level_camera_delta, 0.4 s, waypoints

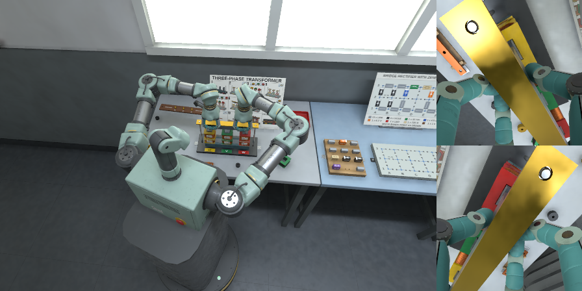R 91 996 838, 1 100 5, -11 5 -99, 20, tips 0 -27 147, 5 13 141, -6 13 142. L -67 997 856, 0 100 5, 10 -5 99, 20, tips 0 27 147, 5 -13 141, -6 -13 142. Base. Camera 1175, -3 81 59, 100 3 0

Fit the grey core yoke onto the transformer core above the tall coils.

R499511499500500500485t500535481i481479482m520479480 L500511499500501500485t500465480i480521479m521521479
